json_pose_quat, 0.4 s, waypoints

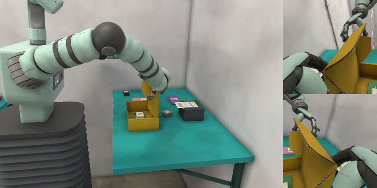R 536 -29 189, -24 49 -84, 75 64 17, 61, tips 12 2 104, 18 75 105, 4 75 106. L 541 172 188, -26 -48 -84, -72 67 -16, 61, tips 12 -2 105, 17 -75 105, 4 -75 105. Base. Camera 343 -929 541, 13 93 -36, 99 -14 0
{"right": {"position": [0.536, -0.029, 0.189], "rotation": [0.216, -0.381, -0.879, -0.188], "gripper": 0.061, "thumb": [0.012, 0.002, 0.104], "index": [0.018, 0.075, 0.105], "middle": [0.004, 0.075, 0.106]}, "left": {"position": [0.541, 0.172, 0.188], "rotation": [0.219, 0.362, -0.888, 0.179], "gripper": 0.061, "thumb": [0.012, -0.002, 0.105], "index": [0.017, -0.075, 0.105], "middle": [0.004, -0.075, 0.105]}, "base": [0.000, 0.000, 0.000]}

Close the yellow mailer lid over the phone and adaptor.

{"right": {"position": [0.516, -0.015, 0.182], "rotation": [0.163, -0.361, -0.891, -0.220], "gripper": 0.060, "thumb": [0.013, 0.004, 0.105]}, "left": {"position": [0.521, 0.159, 0.181], "rotation": [0.166, 0.343, -0.900, 0.213], "gripper": 0.060, "thumb": [0.013, -0.003, 0.104], "middle": [0.003, -0.076, 0.105]}, "base": [0.000, 0.000, -0.001]}
